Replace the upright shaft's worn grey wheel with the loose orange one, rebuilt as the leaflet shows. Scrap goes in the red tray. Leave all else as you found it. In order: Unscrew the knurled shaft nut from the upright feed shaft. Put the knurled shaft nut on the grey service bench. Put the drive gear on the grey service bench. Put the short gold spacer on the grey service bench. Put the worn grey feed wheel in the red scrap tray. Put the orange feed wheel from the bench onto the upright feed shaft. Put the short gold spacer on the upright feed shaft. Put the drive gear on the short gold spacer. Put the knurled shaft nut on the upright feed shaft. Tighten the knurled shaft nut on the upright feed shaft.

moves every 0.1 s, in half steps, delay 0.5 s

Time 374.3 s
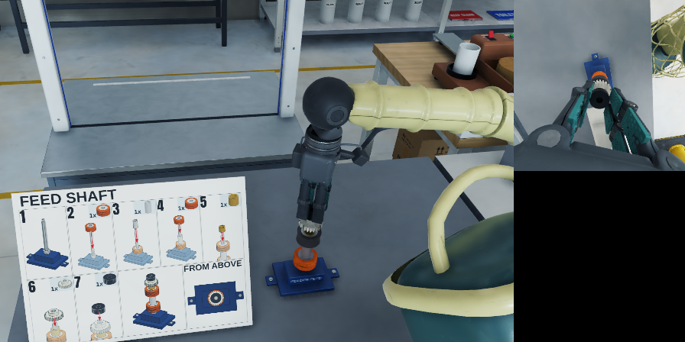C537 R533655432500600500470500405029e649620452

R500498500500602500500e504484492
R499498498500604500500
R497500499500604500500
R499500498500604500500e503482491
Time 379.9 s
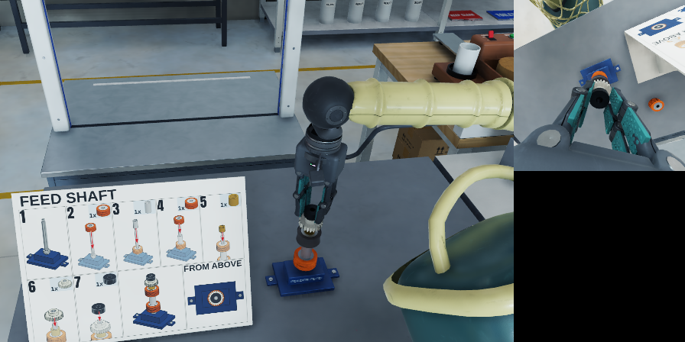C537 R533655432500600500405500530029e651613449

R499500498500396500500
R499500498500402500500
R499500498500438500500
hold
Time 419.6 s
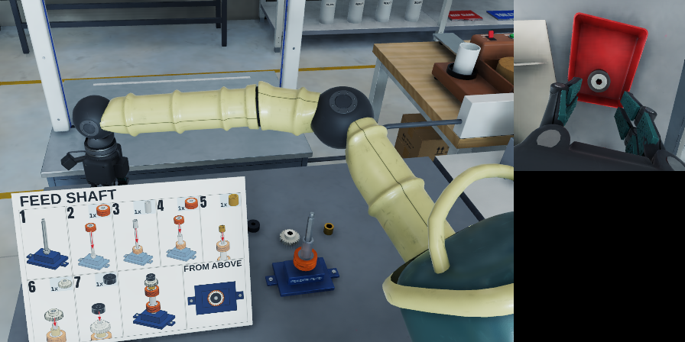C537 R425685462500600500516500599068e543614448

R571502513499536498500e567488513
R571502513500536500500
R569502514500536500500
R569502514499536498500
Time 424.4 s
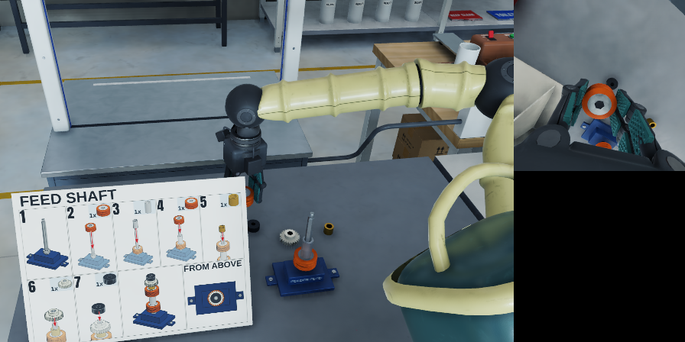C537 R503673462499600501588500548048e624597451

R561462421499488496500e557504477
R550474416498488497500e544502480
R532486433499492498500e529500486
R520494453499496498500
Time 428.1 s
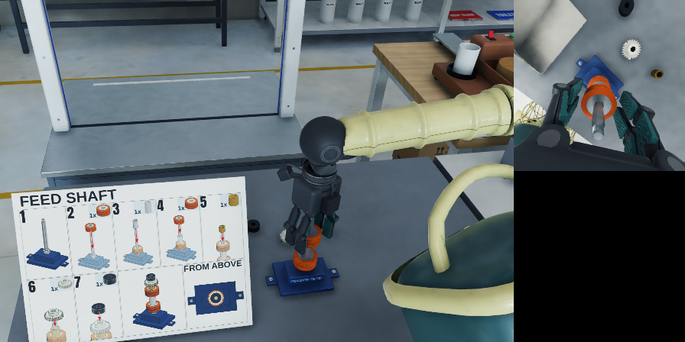C537 R533674432500600500578500563064e653605444

R499460498e501492494
R499430498e502484489
R499410498e502474484
R499400498e499468481
R501408502e501472483
R508438516
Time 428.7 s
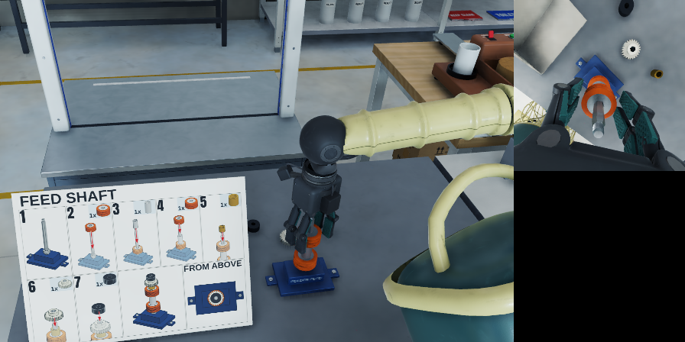C537 R533673432500600500578500563064e653604444

R516474535
R527514554
R533546567
R534570566e532560512
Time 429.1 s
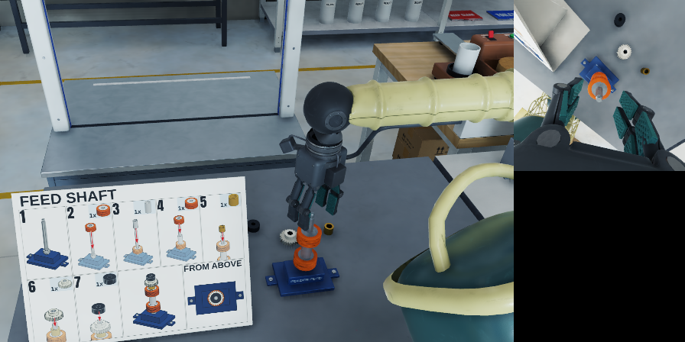C537 R533655432500600500578500563064e653599441

R532582563e530562513
R530588559e527558511
R530588559e527556508
R530588559e526556507
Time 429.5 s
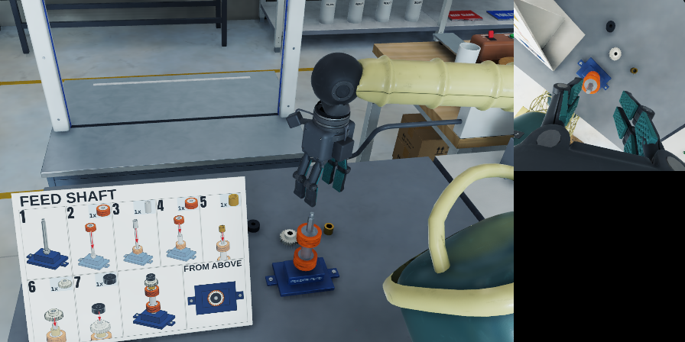C537 R537648439500600500578500563064e657601439

R529590558e522550504
R524588551e519546504
R519582540
R511564524
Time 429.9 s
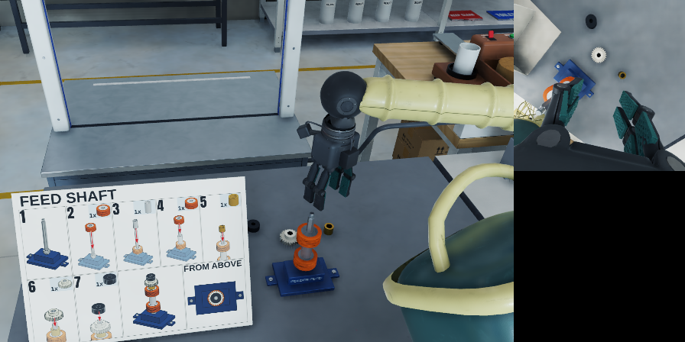C537 R544665453500600499578501563064e664613442

R504542507
R499520498
hold
hold
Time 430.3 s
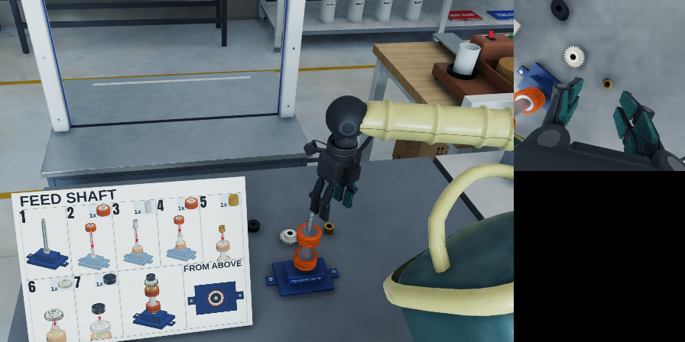C537 R550684465500600499578501563064e668624443

hold
hold
hold
hold
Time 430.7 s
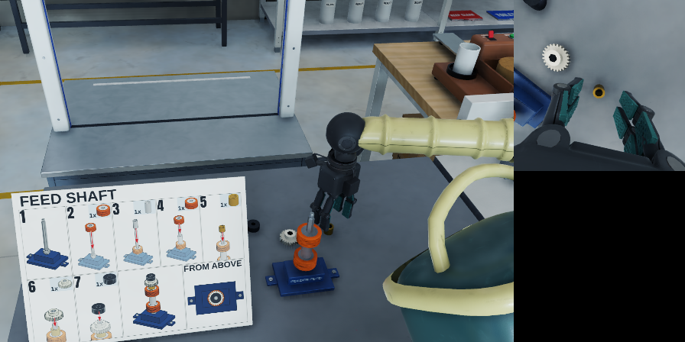C537 R552694468500600500578500563064e669628444

R499498498
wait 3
R500510500500502500475
R499522498
R499530498
R500532500
R500528500
R499522498
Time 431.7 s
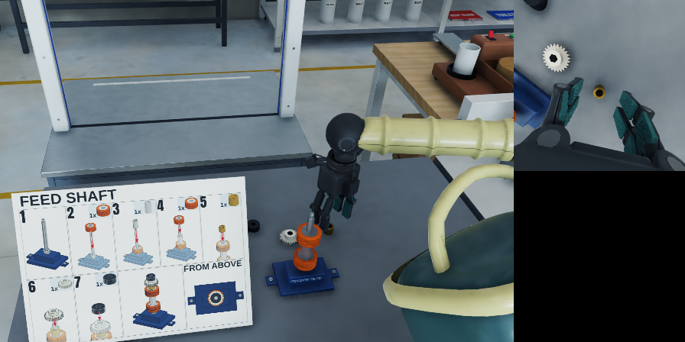C537 R552694468500600500578500563064e669628444

R499512498
hold
hold
R500498500500500500472
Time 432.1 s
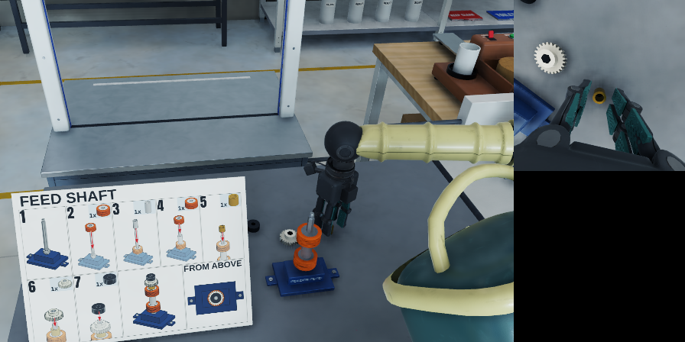C537 R552700468500600500578500562039e669629444

hold
R499500498
hold
hold
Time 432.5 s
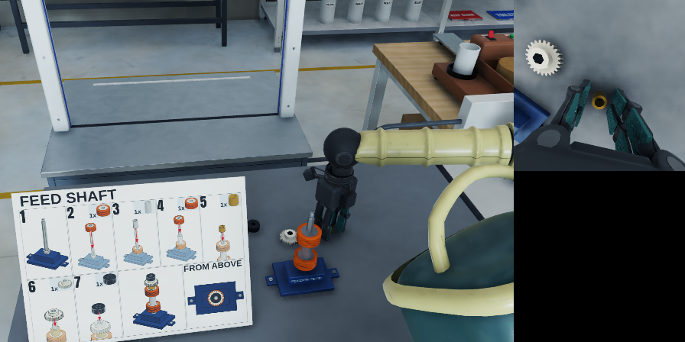C537 R552703468500600500578500562039e669629445

hold
R500486500
R499466498e503498498
R496438493e502490496
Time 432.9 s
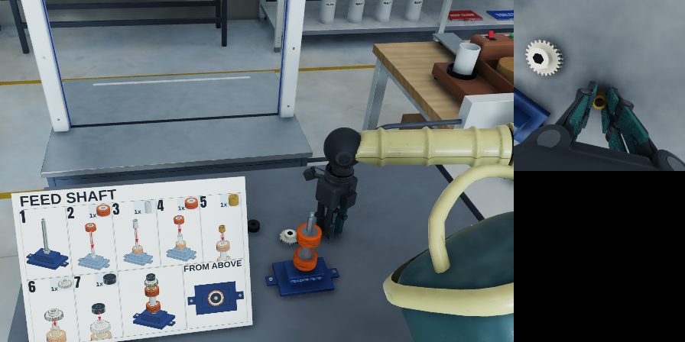C537 R552703468500600500578500562019e669629445

R493418486e498476494
R488406474e493464493
R481404464e487458494
R478406459e482456495
R478408457e481452493
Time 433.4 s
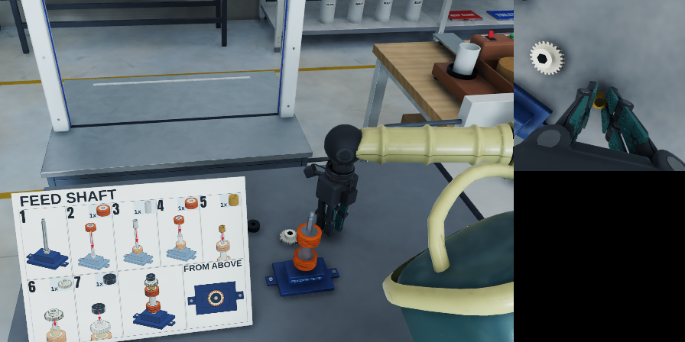C537 R552698468500600500578500562019e669629444

R475410452e478452496
R471414445
R467428436
R463440426
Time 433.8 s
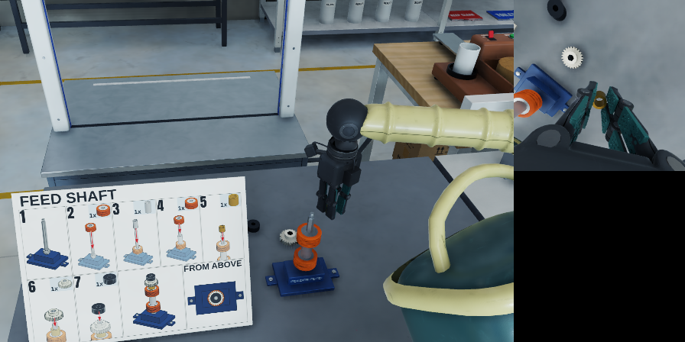C537 R549681463500600500578500562019e668623443

R459456419
R459470419e460454498
R466484438
R479496461
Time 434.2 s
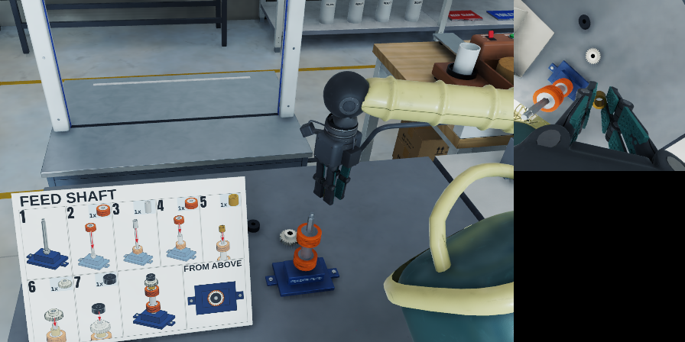C537 R543659452500600500578500562019e662609441

R491500479
hold
hold
R498500501
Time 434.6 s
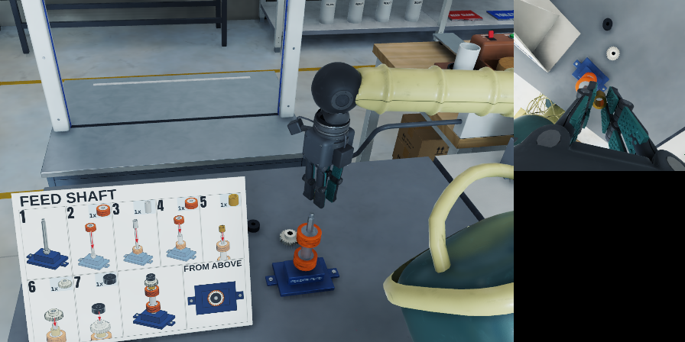C537 R536651437500600501578499562019e656600440

hold
hold
R499512498
R499524498
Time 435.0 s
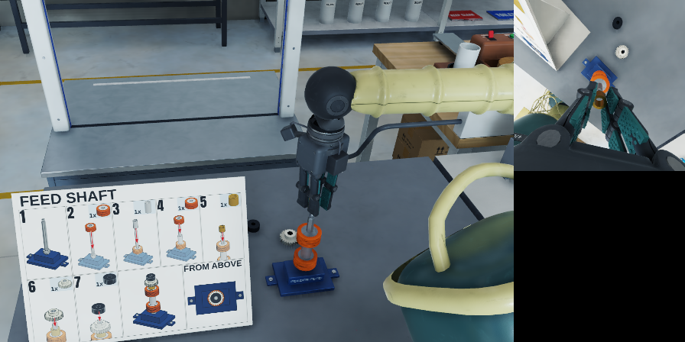C537 R533650432500600500578500562019e653598440

R500528500
R500528500
R499528498
R499530498
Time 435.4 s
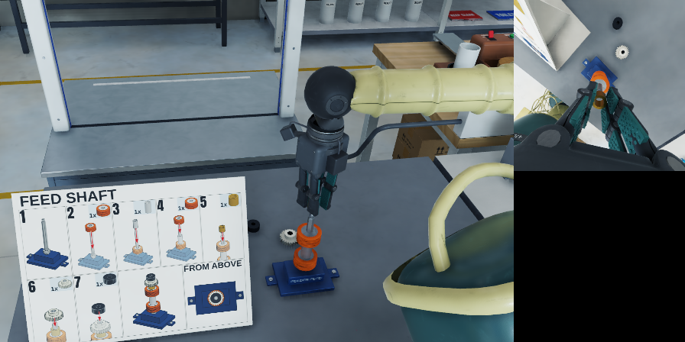C537 R533651432500600500578500562019e653598440

R500534500e499518510
R500538500
R500532500
R499522498
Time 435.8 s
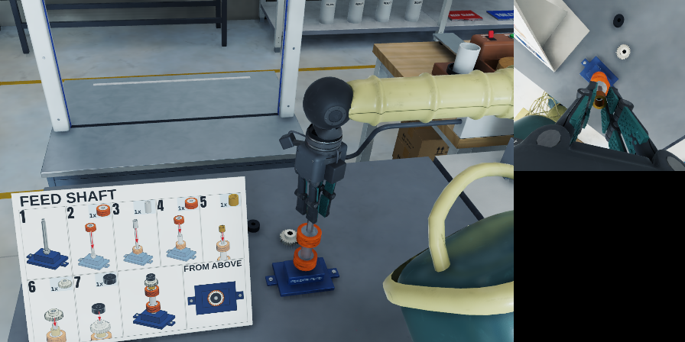C537 R533657432500600500578500562019e653599441

R499510498
hold
hold
R499502498500500500518
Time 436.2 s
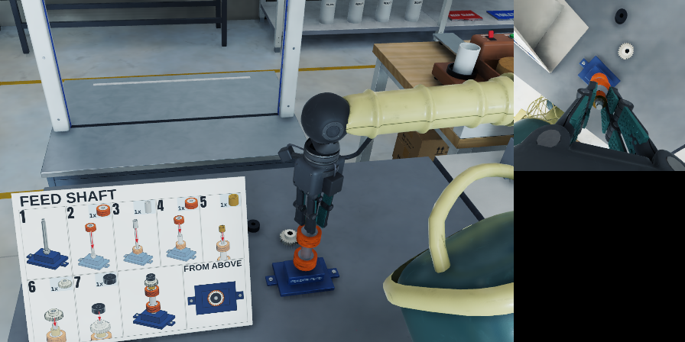C537 R533665432500600500578500562019e653602443

hold
hold
hold
hold
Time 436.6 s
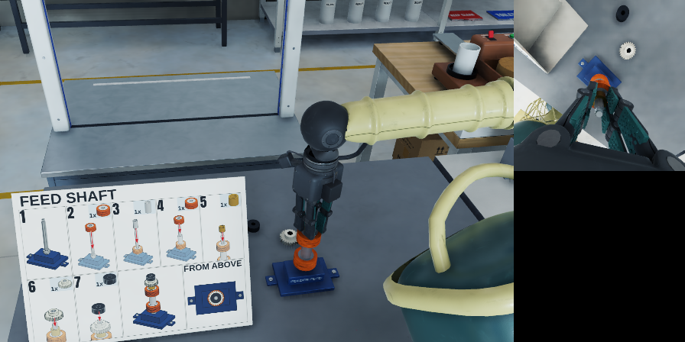C537 R533667432500600500578500562019e653603443

hold
R500484500500500500507
R500464500
R499436498e499482488
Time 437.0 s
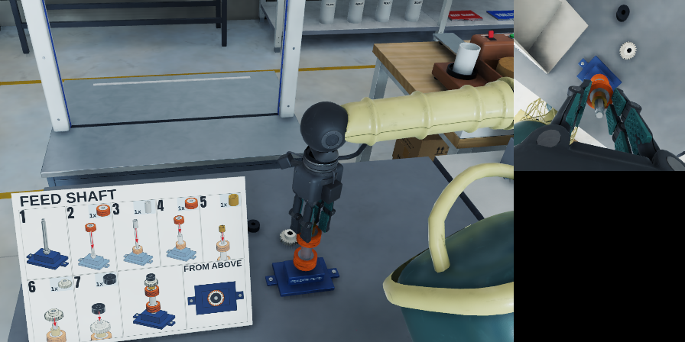C537 R533667432500600500578500562037e653603443

R498420501e498478487
R498428508e497478488
R496452519e494486494
R492492539e491500504
R486526555e489512512
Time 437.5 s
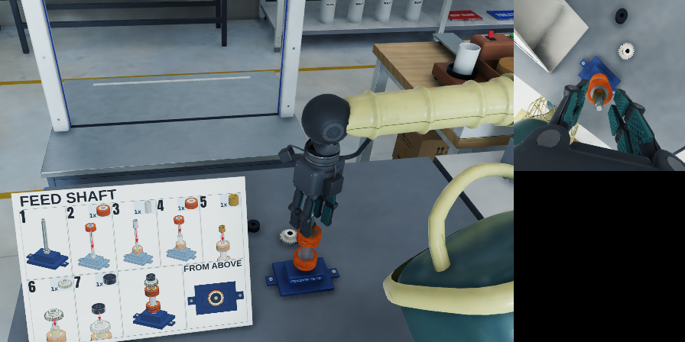C537 R533662432500600500578500562044e653602442

R487552567e487524520
R487568571e487528523
R487580567e487530523
R488588558e487532523
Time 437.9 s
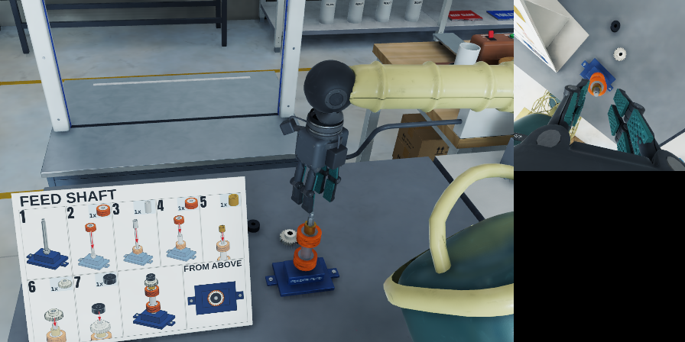C537 R532649436500600500578500562044e653598440

R490594547503498501500e488534522
R492598539e488534522
R494596530e489532519
R496588519e489528517
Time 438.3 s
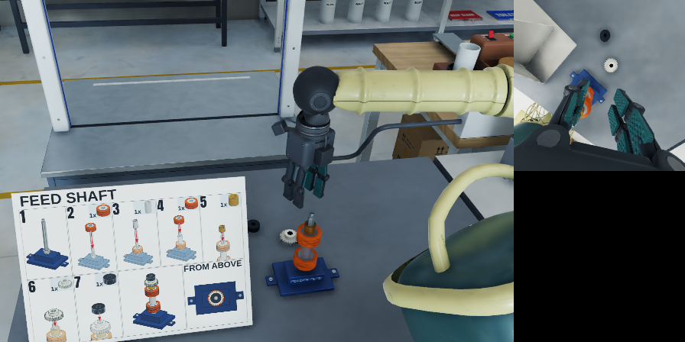C537 R529663451500600499578500562044e649603445

R498566508e493522512
R498540501e496514508
R499518498
hold
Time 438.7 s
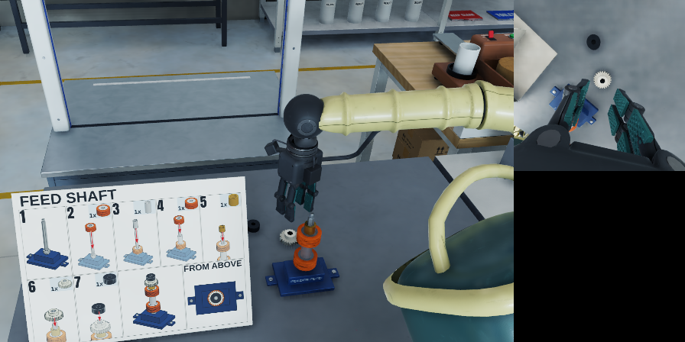C537 R528681459500600500578500563044e647609449

hold
hold
R501514497500500500497
R501528497
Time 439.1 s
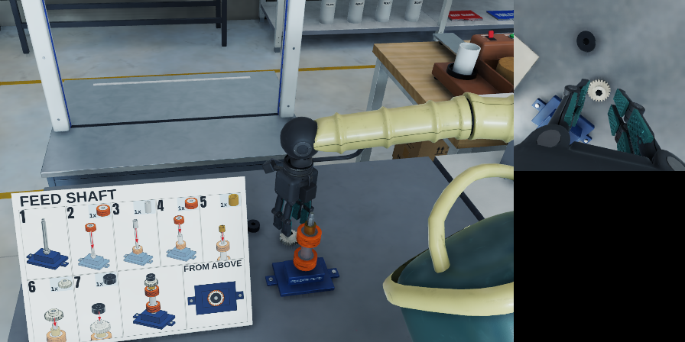C537 R527694461500600500578500563044e645614452

R502534499
R500528500
R499516498
hold
hold
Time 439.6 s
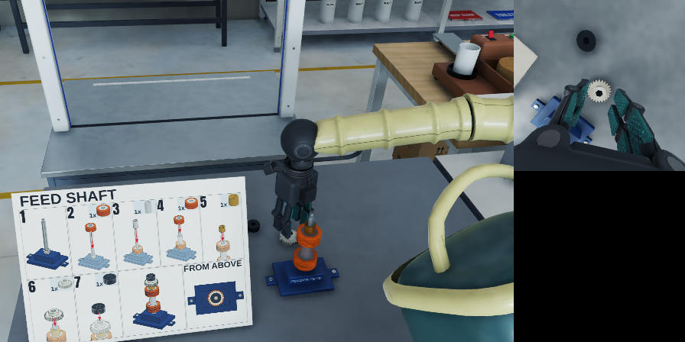C537 R528696461500600500578500563041e645614452

hold
R500500500500500500473
hold
hold
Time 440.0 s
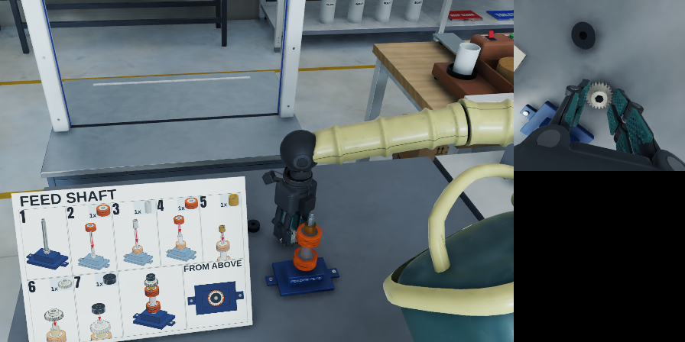C537 R528701461500600500578500563041e645615453

hold
hold
hold
hold
hold
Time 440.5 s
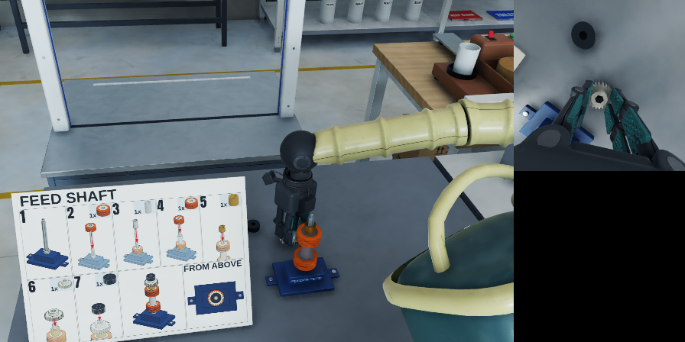C537 R528701461500600500578500563023e645615453

R499484498
R499468498e504492495
R500440493e509488492
R503420486e513480487
R505408475e514472481
R506408465e513468480
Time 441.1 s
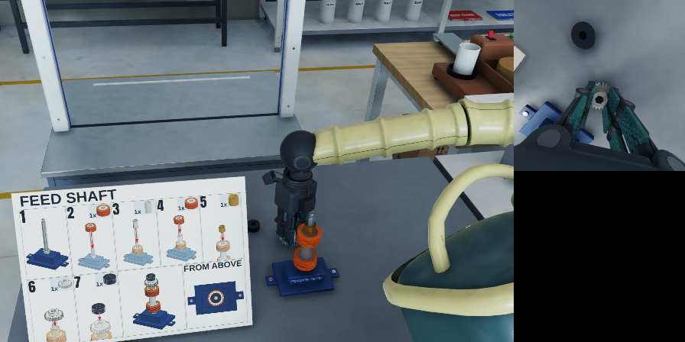C537 R528700461500600500578500563023e645615453

R506408458e510468479
R506408455e510468479
R508410454e508470480
R508410454e507466478
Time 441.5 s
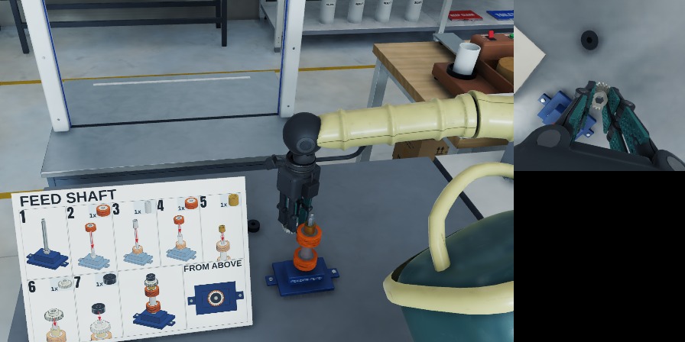C537 R528684458499600500578500563023e648611450

R508414454e506468479
R507420452e504470481
R507446450
R508474447
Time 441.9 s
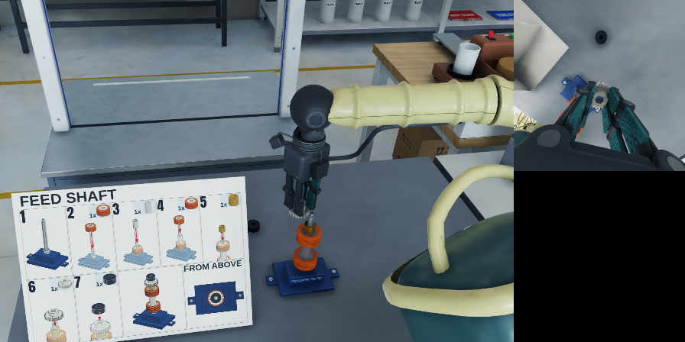C537 R530667450499600501578500563023e650606446

R506496455
R505506468
R502506482
hold
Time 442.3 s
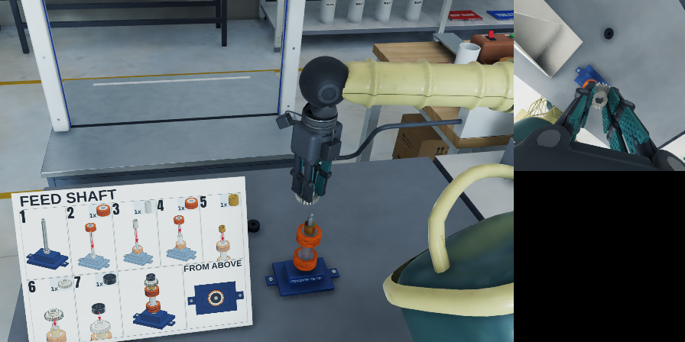C537 R532649441499600501578500563023e652599442

hold
hold
R500512500500502500500
R500524500
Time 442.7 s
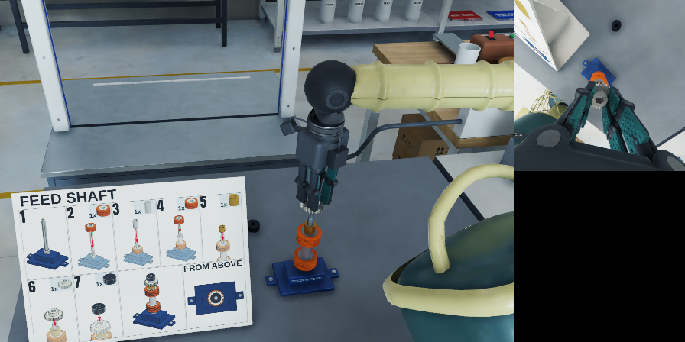C537 R533648432500600500578500563023e653597439

R499530498
R497528499e498512508
R499526498e499516510
R500526500
R500524500
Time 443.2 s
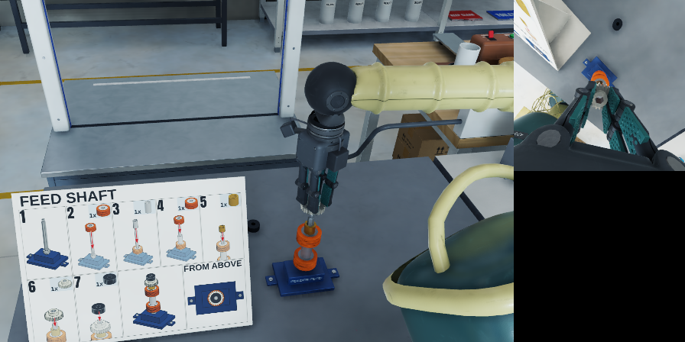C537 R533649432500600500578500562023e653597439

R499520498
R499510498
hold
R500502500
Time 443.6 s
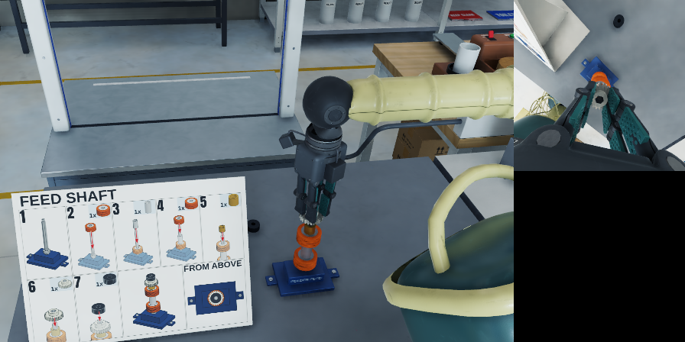C537 R533656432500600500578500562023e653599441

hold
R500502500500500500517
hold
hold
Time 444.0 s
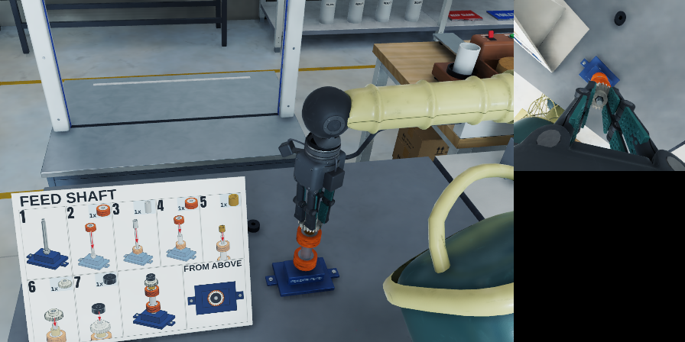C537 R533660432500600500578500562023e653601442

hold
hold
hold
R499484498500500500510
R497466499
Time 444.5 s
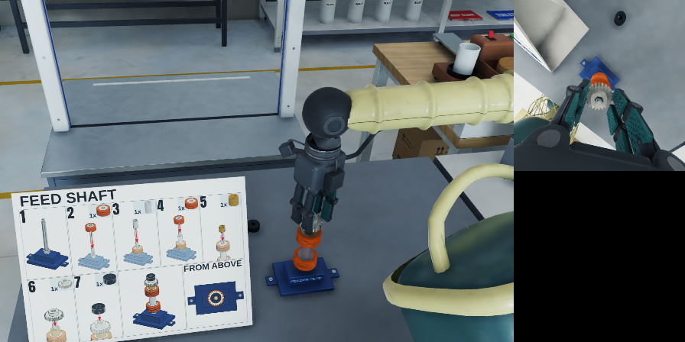C537 R533660432500600500578500562040e653601442

R497448502
R493440507502498499500
R487458516502484499500e484490501
R481484525500468500500
R472514540499452498500
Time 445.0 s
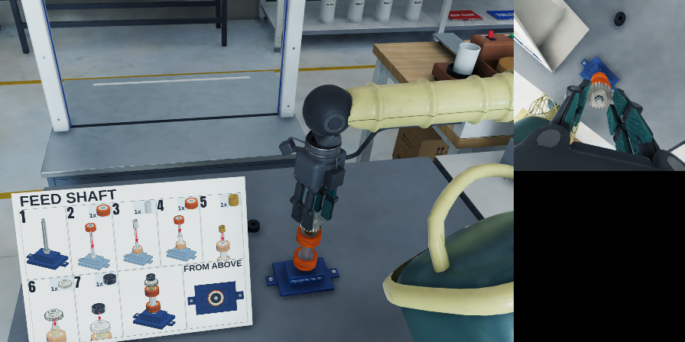C537 R533658432500600500578500562040e653600441

R464532550499442498500
R458544552500436500500e463526534
R459550551501434502500e464530533
R463554553501434502500e467530529
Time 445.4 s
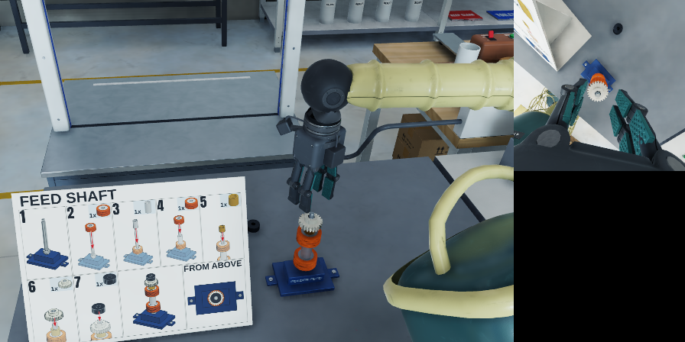C537 R531648434500600501573500568050e652597440

R464554550503436501500e466530528
R464558548503436501500e468532528
R465560545501436502500e467532527
R468562543501434502500e471532524
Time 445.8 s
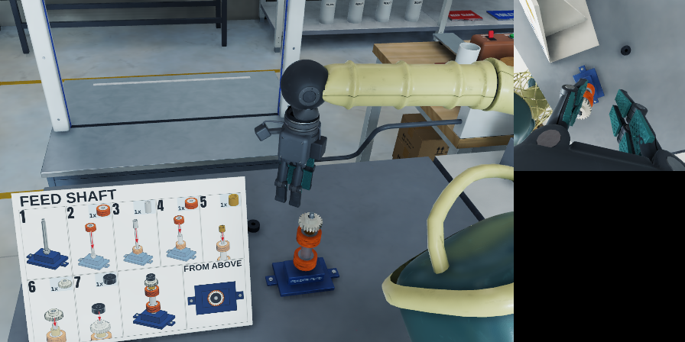C537 R523655445501600499537500593050e644600446

R470564542501434502500e469534523
R468566543501436502500e469534523
R469568540503438501500e469534523
R474568534503446501500e473534520
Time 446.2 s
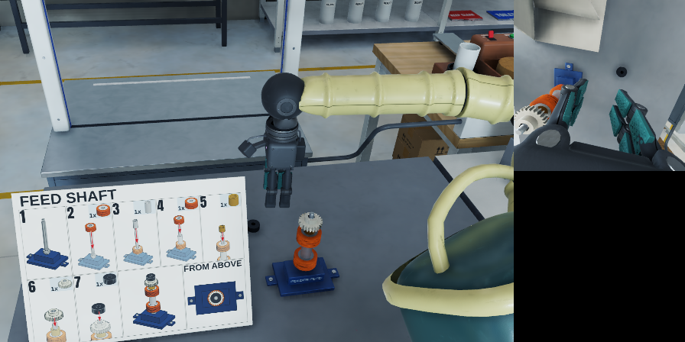C537 R515669457500600500483501599050e635608453

R482566524500458500500
R490552514501476502500
R496536505
R499518498
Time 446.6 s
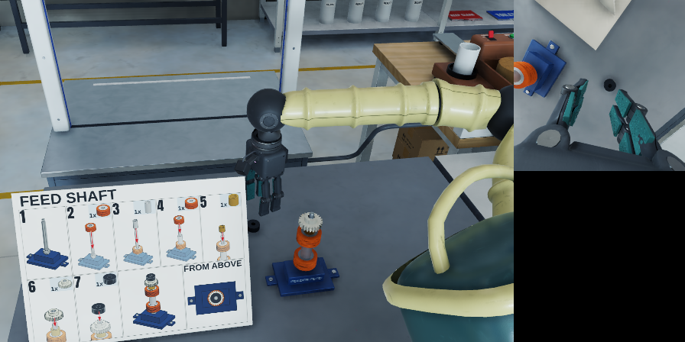C537 R509681465500600499443501583050e630614457

hold
hold
R500498500
hold
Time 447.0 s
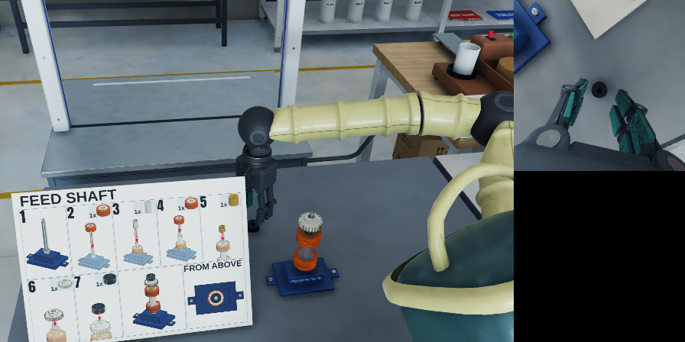C537 R506694470500600500424500565050e624620461

hold
R499508498
R501518497
R499528498
R500530500e496516505
R500528500e499518506
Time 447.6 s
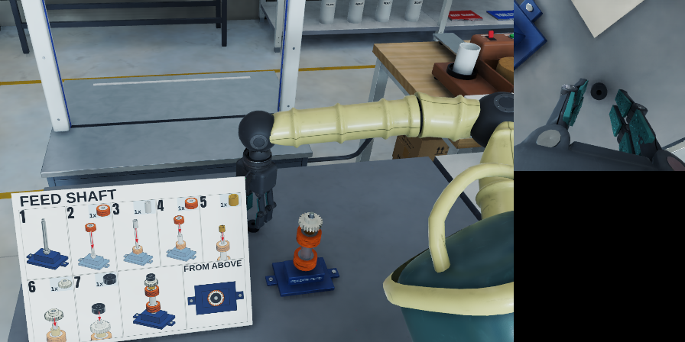C537 R506695470500600500424500565050e625620461

R500520500
R499508498
R499502498
hold
